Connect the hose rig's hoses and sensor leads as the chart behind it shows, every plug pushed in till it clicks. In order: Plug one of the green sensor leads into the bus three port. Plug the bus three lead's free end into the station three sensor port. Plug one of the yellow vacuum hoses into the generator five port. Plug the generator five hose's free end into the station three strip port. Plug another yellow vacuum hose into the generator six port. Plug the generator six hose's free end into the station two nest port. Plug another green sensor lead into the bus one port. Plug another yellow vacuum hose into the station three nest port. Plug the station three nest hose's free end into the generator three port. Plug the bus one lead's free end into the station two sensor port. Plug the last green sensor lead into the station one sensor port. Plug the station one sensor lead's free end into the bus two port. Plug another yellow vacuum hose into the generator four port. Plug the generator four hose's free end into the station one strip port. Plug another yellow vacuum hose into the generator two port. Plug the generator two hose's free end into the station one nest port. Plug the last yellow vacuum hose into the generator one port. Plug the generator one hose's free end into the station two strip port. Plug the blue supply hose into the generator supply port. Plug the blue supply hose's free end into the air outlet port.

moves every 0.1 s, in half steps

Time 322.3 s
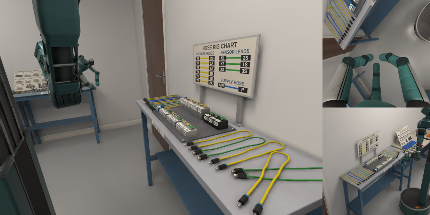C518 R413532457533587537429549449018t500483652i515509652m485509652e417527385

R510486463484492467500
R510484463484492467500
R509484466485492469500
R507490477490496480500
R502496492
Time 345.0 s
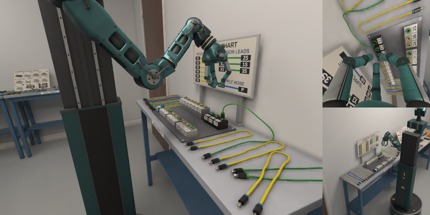C518 R558533424518598510415510551018t500483653i515509652m485509653e487518402

hold
R498498497498500501500
R494498475495500508500
R490500450492500514500
R489504436490500518500
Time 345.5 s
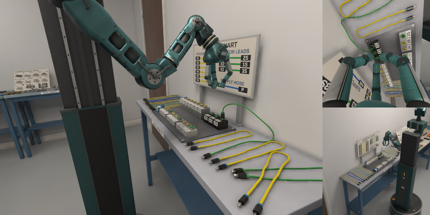C518 R556533418511599506414507551018t500483653i515509652m485509653e489518400

R487510430486500523500
R487518430484500527500
R488526435483498529500
R489534441483498529500
R491542444481500531500
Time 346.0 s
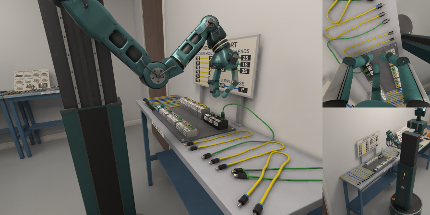C518 R552540400486599492414492550018t500483653i516509652m485509653e493517394

R492548449481500531500
R492552453483500529500
R492556458483500529500
R493560459483500529500
R493564462484498527500
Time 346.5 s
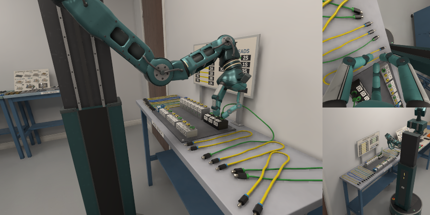C518 R550554387459588477419476553018t500483653i516509652m485509653e497514392

R494564464486498523500
R494562468487500520500
R496560474489500516500
R497558483
R497550492498500501500i499500500
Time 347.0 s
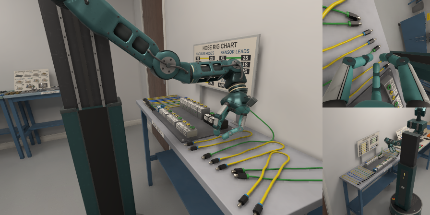C518 R548569380446578469422469555018t500483653i516509652m485509653e502509391

R499530498
R500510500
hold
hold
R490514495500502500500
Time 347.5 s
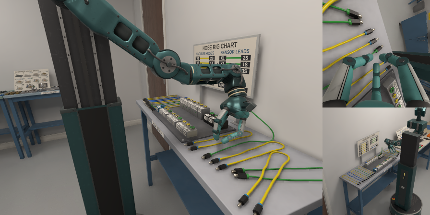C518 R548573380447579469422469555018t500483653i515509652m485509653e502508391

R476530489500506500500
R470538486500508500500
R470540486502508499500
R476540489502506499500
R486536492
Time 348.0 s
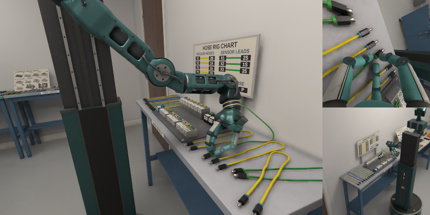C518 R541583377445579473426469560018t500483653i515509652m485509653e498514388

R493528497
R497520499
R497520502t500500501i498499500m501499500
Rt500501502i496498500m502499501
Ri500500501
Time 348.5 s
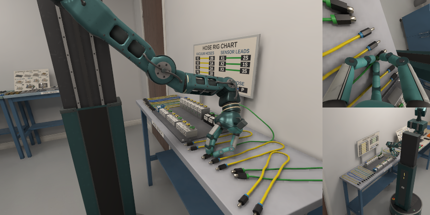C518 R541585377446579472426470560011t500489651i516509653m489506651e499512388

Rt500501502m502499502
R493516500t500502501i499500499m502499501
Rt500502501m503499501
Rt500498501m503498501
Rt500501499i494497498m504498498
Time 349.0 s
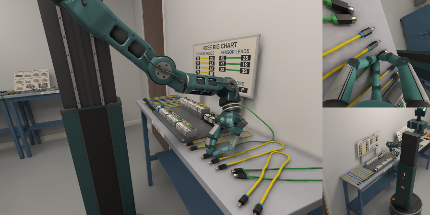C518 R541585377446579472426470560007t500491652i515509652m492505652e499513388

R493514500t500504498i492495496m506497496
R493506500
R493496500i492495497
R494486499
R497478499
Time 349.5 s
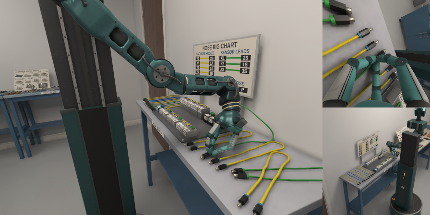C518 R541583377445579473426469560003t500491652i509505650m492505652e497515388

R498470501
R498464501
R500458500
R500456500
R499472498
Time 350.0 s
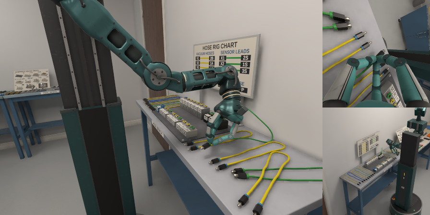C518 R540573377446579473426469560002t500491652i508505650m492505652e495517387

R499490498
hold
hold
hold
R496466509
R493434519
